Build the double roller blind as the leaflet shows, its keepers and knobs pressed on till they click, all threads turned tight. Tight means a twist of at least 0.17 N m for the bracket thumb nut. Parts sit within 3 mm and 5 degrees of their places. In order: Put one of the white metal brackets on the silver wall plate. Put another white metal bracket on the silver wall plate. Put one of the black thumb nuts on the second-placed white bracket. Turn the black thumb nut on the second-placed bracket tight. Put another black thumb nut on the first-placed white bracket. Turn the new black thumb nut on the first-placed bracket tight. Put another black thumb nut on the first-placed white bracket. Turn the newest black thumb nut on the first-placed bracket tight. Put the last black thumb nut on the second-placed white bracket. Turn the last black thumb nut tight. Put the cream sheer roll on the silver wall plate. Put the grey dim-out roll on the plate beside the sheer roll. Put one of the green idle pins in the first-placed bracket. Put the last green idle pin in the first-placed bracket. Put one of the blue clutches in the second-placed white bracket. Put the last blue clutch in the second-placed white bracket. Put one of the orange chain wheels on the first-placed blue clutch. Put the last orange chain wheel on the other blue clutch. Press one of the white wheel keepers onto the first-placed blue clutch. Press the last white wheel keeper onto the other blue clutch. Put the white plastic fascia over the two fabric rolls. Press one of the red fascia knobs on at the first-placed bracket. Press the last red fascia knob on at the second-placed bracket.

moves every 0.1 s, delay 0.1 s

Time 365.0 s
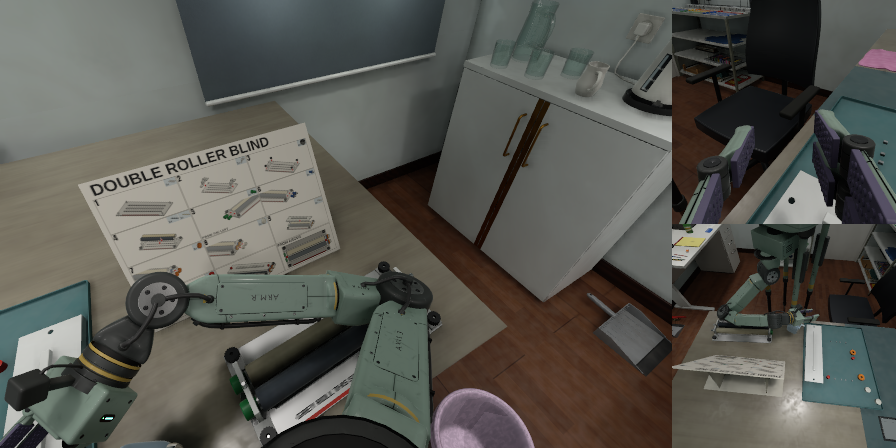C545 R418603257455527415412500547046e529617325 E502545

B499504508
B499504507
B499503506
B499502505
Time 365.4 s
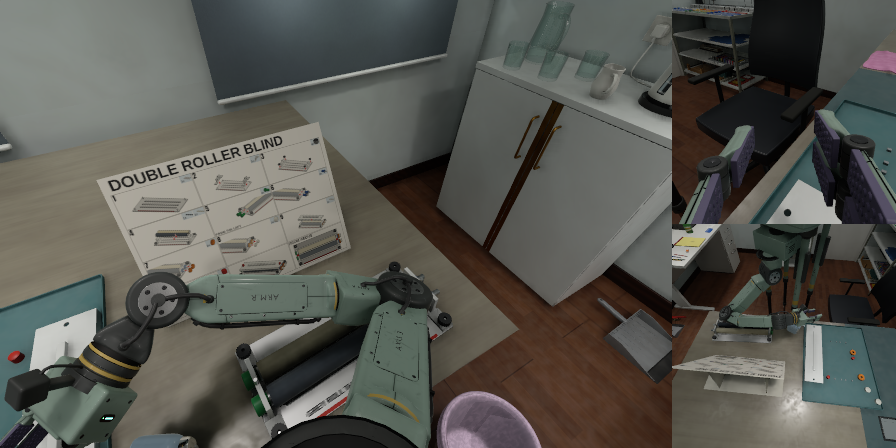C545 R418603257455527415412500547046e529617325 E502545

B500502504
hold
hold
hold
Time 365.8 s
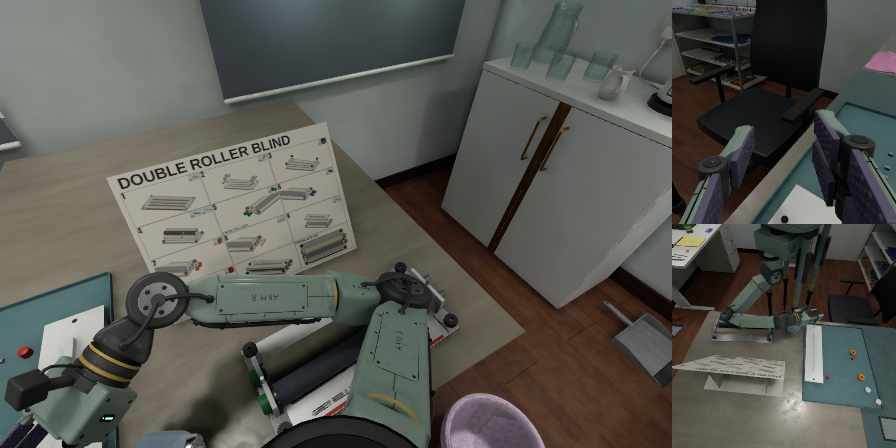C545 R418603257455527415412500547046e529617325 E502545

hold
hold
R486503504508498505500
R470506509518496510500
